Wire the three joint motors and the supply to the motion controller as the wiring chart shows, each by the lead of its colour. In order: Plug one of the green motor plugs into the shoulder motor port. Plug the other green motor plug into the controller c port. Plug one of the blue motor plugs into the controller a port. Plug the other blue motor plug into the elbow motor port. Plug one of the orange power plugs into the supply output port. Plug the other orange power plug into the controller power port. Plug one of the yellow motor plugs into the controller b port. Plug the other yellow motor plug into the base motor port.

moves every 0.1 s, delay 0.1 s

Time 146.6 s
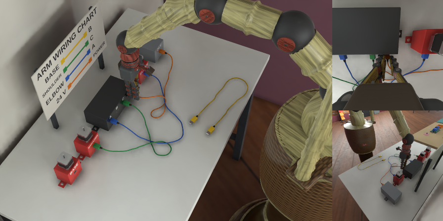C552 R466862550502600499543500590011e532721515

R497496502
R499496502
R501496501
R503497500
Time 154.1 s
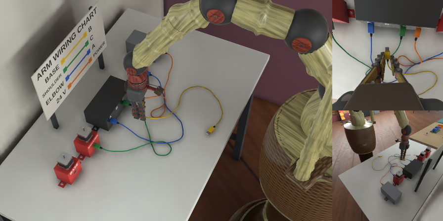C552 R468859523501600500540499592015e532711500

R482507508500503502500
R491503505
hold
R501498501
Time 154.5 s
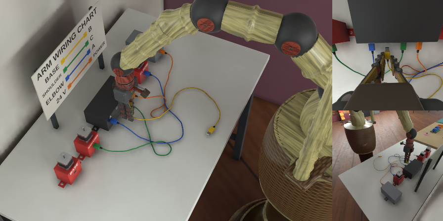C552 R461862526500600500544500590015e529716501

hold
hold
hold
R499498501500501500500
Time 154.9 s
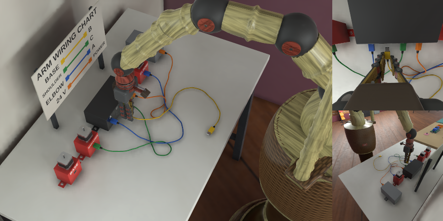C552 R461862526500600500544500590015e529716501

R497498502
R496498503
R496498503
R496498502
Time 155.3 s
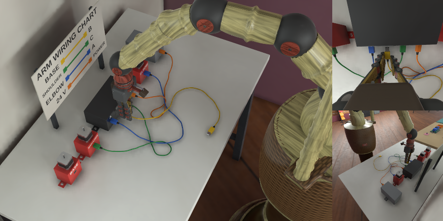C552 R459863527500600500545500589015e529717502

R496498502
R497498502
R497498503
R496498503
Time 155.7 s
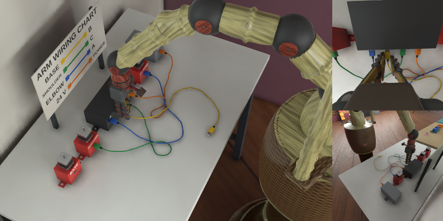C552 R457862528500600500545500589015e528719502

R495498503
R494498504
R494497504
R493497504
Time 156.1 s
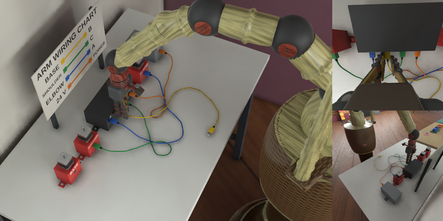C552 R456862529501600499545500589015e527720502

R492497505
R490496506
R490496506
R492496505501501502500
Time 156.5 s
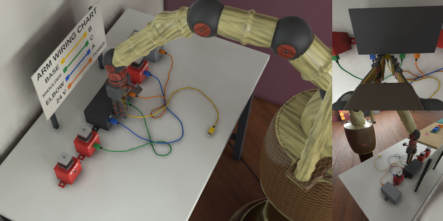C552 R455862529502600499545500589015e526722503

hold
R494496504
R496497503
R498497502
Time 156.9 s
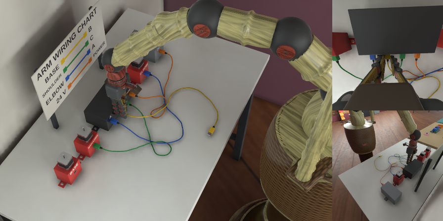C552 R455862529502600499545500589015e526722503

R500498501
R502498500
R504498499
hold
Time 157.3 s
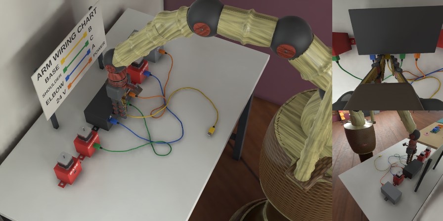C552 R455862529500600500545500589015e527720503

hold
hold
R504498500500500500520
hold
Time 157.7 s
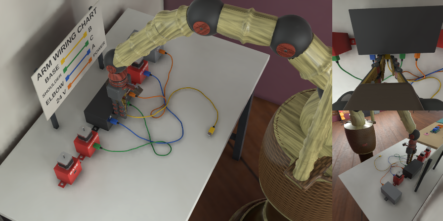C552 R455862529500600500545500589015e527720502

hold
hold
hold
hold
hold
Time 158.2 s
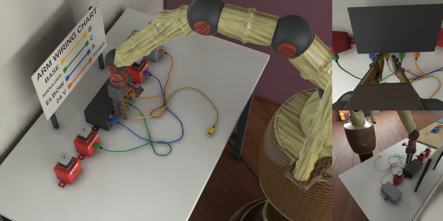C552 R456862529500600500545500589032e528720502

hold
R502492499
R505481498500499500500
R516472497500493501500
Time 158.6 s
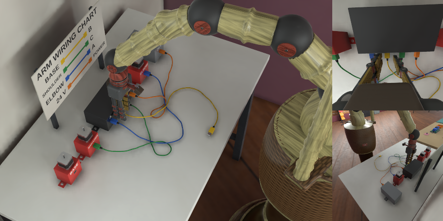C552 R456860529500600500545500589036e528717502

R533471495500485500500
R550479493500477500500
R559490491500471500500
R564499491500467499500
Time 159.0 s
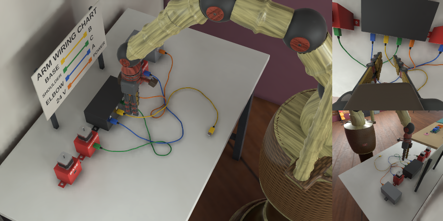C552 R472852526499600500518500598036e538703500

R565503491500466499500
R565503491500467499500
R565502491500467499500
R565501491500467499500
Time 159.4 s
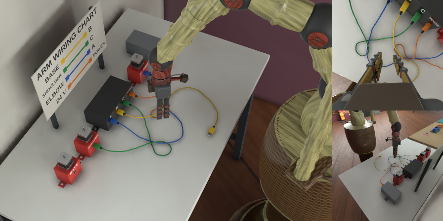C552 R498853522499600500472500596036e549694500

R566502491500467499500
R564502491500467499500
R560502492500469499500
R553501493500472499500
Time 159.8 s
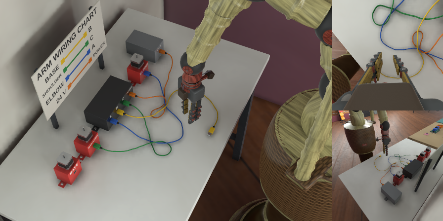C552 R523854518499600500433500574036e558688500

R546501494501477499500
R536501495501481499500
R528501496500486499500
R518500497500491500500
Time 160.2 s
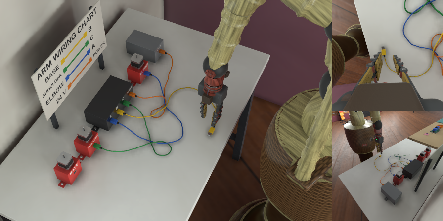C552 R538855515500600500415500552036e564686501

R510499498500496500500
hold
hold
hold
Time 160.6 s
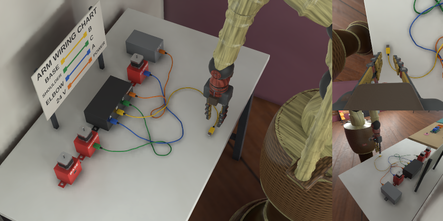C552 R540856515500600500413500549036e565685501

R500509501
R500521502
R501529501499500499500
R501528501
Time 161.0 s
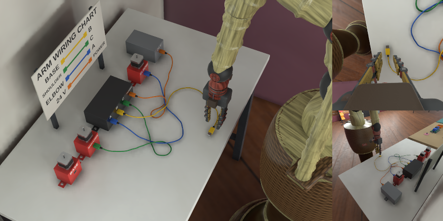C552 R540863515500600500413501549036e560691504

R501522500
R502514500
R501506500
R502501499
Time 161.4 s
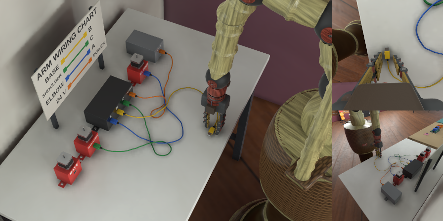C552 R540870516501600499413501549036e556698506

hold
hold
hold
R501499500500501500464
hold
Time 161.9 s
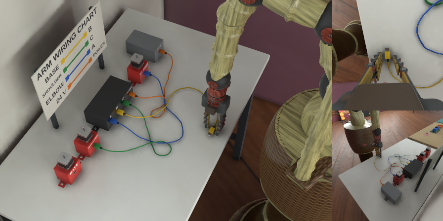C552 R540870515501600499413501550036e556698506

hold
hold
R502498500
hold
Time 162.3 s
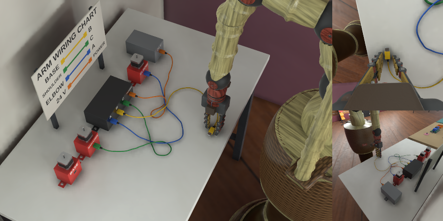C552 R540870515501600499413501550024e556698506

hold
hold
hold
hold
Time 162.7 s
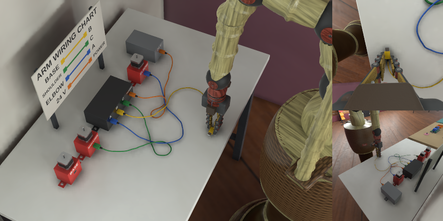C552 R540870515501600499413501550016e556698506

hold
hold
R501492500
R501480500
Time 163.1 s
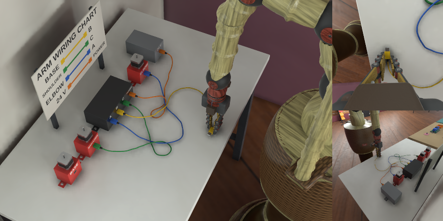C552 R540869515501600499413501550015e557697506

R494467496501502501500
R485458490501507501500
R470463481500512500500
R457479474499518500500
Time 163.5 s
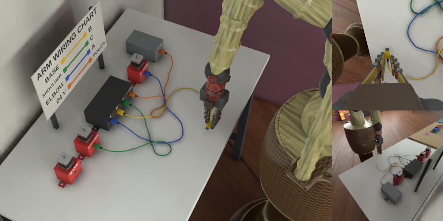C552 R534856512500600501418499557015e562686498

R447494469499522500500
R444500467499523500500
R445500466499523501500
R446500466499523501500
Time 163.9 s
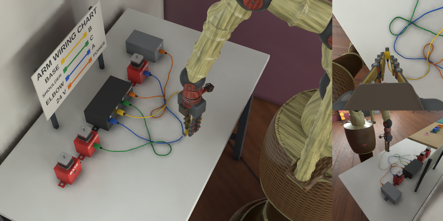C552 R512855500501600501439500579015e552689488

R447500466499524501500
R446501466499524501500
R445501466499524501500
R445501467499523501500
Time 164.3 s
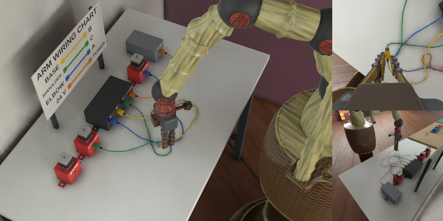C552 R490855487501600501468500595015e542695479

R445500467499523502500
R446501467500523502500
R446500467500523501500
R446500466499523501500
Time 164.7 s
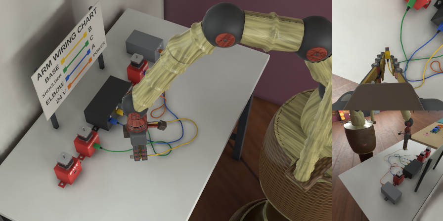C552 R467856474501600501500499600015e532704471

R446500466499523501500
R447501467499523502500
R448502471500522502500
R451503478500519502500
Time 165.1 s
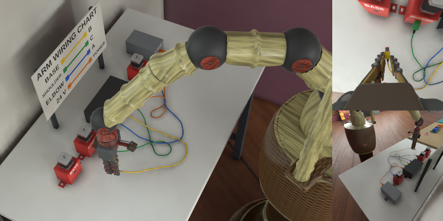C552 R445857462501600501531499595015e523716464

R457506488500514501500
R464509497499508501500
R474509504499504501500
R483506506
